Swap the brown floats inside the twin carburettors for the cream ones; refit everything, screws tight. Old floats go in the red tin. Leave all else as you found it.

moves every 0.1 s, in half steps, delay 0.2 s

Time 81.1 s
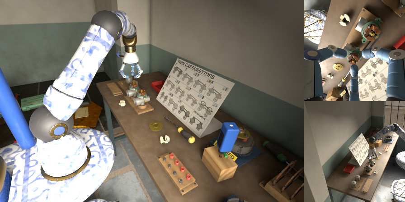C531 R474595473500600500588500547036t500474633i522513633m477513632e464516394

Re465488508
R498498499504502499500e467486501
R495500497510506497500e477480486
R493502496519510495500
R488506495531516493500
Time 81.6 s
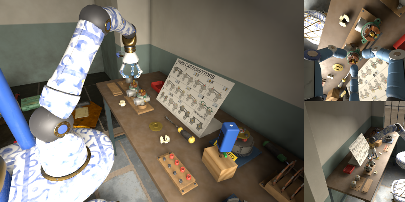C531 R474595473501600503589497545036t500474633i522513633m477513632e456512394

R483508492542522493500
R480510489550524492500
R480510489554524493500
R483510490555524497500
R485512492556524499500
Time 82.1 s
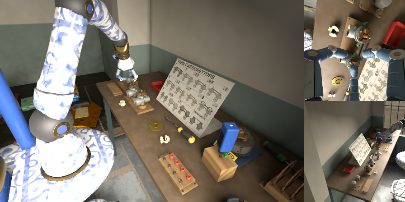C531 R470597472512591540595478522036t500474633i522513633m477513632e446500377

R487514489555522503500
R485512490553518504500
R493510490543518496500e457502518
R505508488525520485500
R517512485498522469500
